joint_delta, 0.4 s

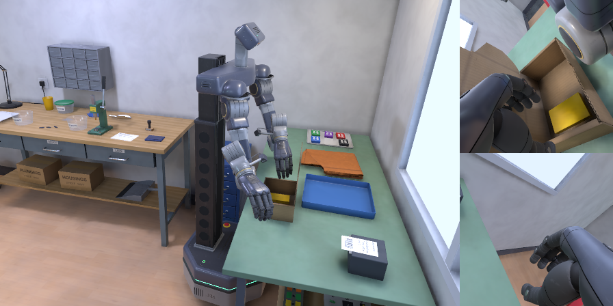R joints 48 29 29 106 19 -85 -33, 331 -620 172, 26 -22 -94, 72 -61 34, 31, tips 15 24 124, 21 70 125, 4 70 126, -12 70 122, -27 72 109. L joints -33 31 -35 102 13 -86 -6, 304 -202 121, 20 -1 -98, -23 97 -6, 60, tips 15 -9 125, 21 -84 125, 4 -84 125, -12 -85 121, -28 -87 109. Torso joints 549. Base. Camera 532 -1554 816, -30 86 -41, 94 34 3

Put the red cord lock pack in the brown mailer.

R500500500499500501500500t500499500i500500500m500500500r500500500l500500500 L577330489705374456506501t500500500m500501500r500499500l500500500 B500500500
